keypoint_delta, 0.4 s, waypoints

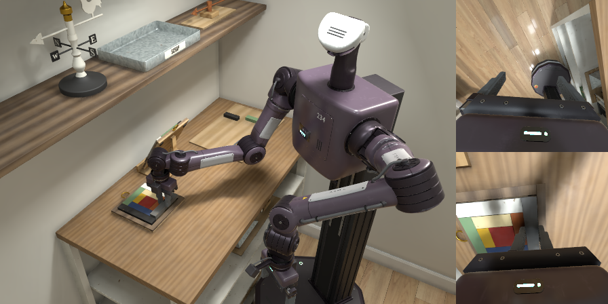R -244 1103 1153, 1 100 0, 86 -1 -50, 26. L 134 978 675, 0 100 0, -45 0 90, 110. Base. Camera 1152, 0 60 80, 100 0 0

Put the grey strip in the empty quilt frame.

R498505499509500496492500506 L500500500500500500500500500 B500500500
